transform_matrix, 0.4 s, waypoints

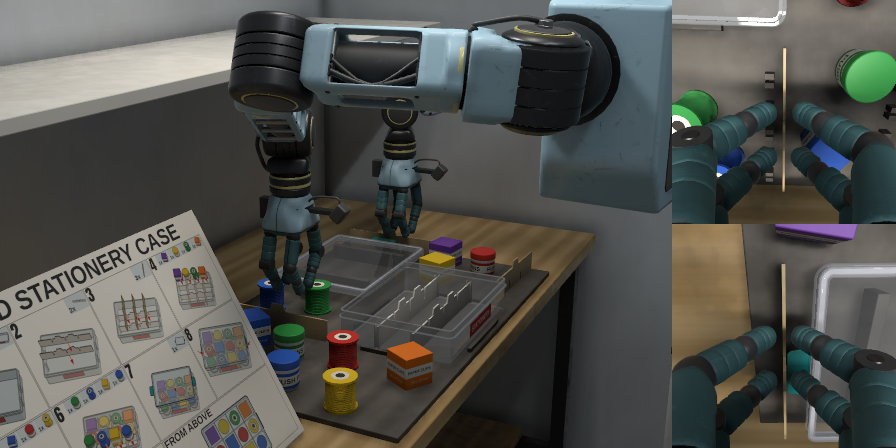R 542 -290 61, -1 0 -100, -10 99 0, 9, tips 19 -13 131, 19 13 131, -19 13 131, -19 -13 131. L 483 116 96, 0 0 -100, -13 99 0, 10, tips 19 13 131, 19 -13 131, -19 -13 131, -19 13 131. Base. Camera -291 1129 580, 54 -79 -30, -83 -56 -1
right matrix: -0.995 -0.104 -0.008 0.542 -0.104 0.995 0.000 -0.290 0.007 0.001 -1.000 0.061; gripper: 0.009; thumb: 0.019 -0.013 0.131; index: 0.019 0.013 0.131; middle: -0.019 0.013 0.131; ring: -0.019 -0.013 0.131
left matrix: -0.992 -0.129 -0.003 0.483 -0.129 0.992 -0.003 0.116 0.003 -0.003 -1.000 0.096; gripper: 0.010; thumb: 0.019 0.013 0.131; index: 0.019 -0.013 0.131; middle: -0.019 -0.013 0.131; ring: -0.019 0.013 0.131
base: 0.000 0.000 0.000

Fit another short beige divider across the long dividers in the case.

right matrix: -0.995 -0.104 -0.005 0.542 -0.104 0.995 0.000 -0.291 0.005 0.001 -1.000 0.048; gripper: 0.000; thumb: 0.019 -0.004 0.131; index: 0.019 0.005 0.131; middle: -0.019 0.005 0.131; ring: -0.019 -0.004 0.131
left matrix: -0.992 -0.129 -0.003 0.483 -0.129 0.992 -0.003 0.115 0.003 -0.002 -1.000 0.096; ring: -0.019 0.013 0.132
